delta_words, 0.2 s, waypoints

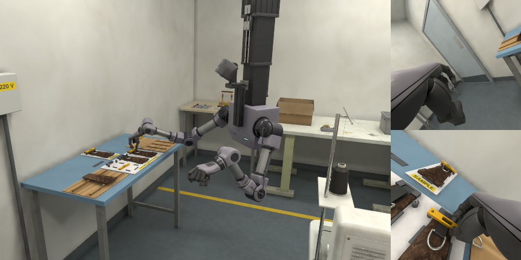R -443 747 2077, -2 100 -2, -94 -1 34, 9, tips 13 32 124, 21 56 125, 5 56 123, -12 43 56, -28 40 51. L 9 642 1280, -42 88 -21, 78 47 41, 23, tips 15 -20 108, 23 -72 109, 5 -44 74, -11 -40 66, -27 -37 60. Base. Camera 773, 0 28 96, 100 -1 0

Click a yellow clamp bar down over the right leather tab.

R right 6 down 18 near 1 tipright 1 close 9t510552466i498473486m500478486r500500500l500499500 L right 3 near 1 tipaway 0 open 1t500500500m500500500r500500499l500500500 B500500500
